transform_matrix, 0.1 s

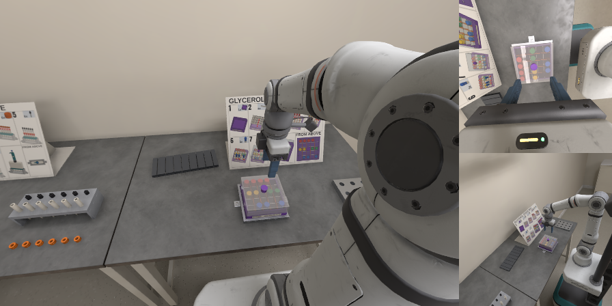R 398 -29 1006, -1 0 -100, -100 2 1, 60. Base. Camera 6 140 1439, 73 -9 -68, -12 -99 0
matrix: -0.022 -1.000 -0.010 0.398 -1.000 0.022 0.001 -0.029 -0.001 0.010 -1.000 1.006; gripper: 0.060
base: 0.000 0.000 0.000

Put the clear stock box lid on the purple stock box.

done
